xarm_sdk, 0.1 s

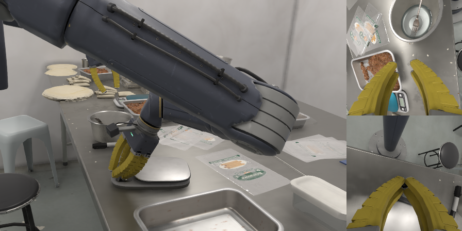R 357 -106 792, -29 37 -88, 32 91 27, 0. L 639 285 902, 14 -36 -92, -82 49 -31, 31. Camera -180 -767 1243, 71 63 -31, 67 -74 5
right.set_servo_cartesian([356.7, -106.2, 792.0, 162.8, -22.6, 167.1])
right.set_gripper_position(0)
left.set_servo_cartesian([639.2, 285.2, 902.2, -161.4, -13.1, -125.2])
left.set_gripper_position(238)

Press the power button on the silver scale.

right.set_servo_cartesian([360.6, -107.3, 809.0, 162.7, -22.8, 167.2])
left.set_servo_cartesian([689.2, 321.8, 888.2, -157.5, -4.3, -117.2])
left.set_gripper_position(231)
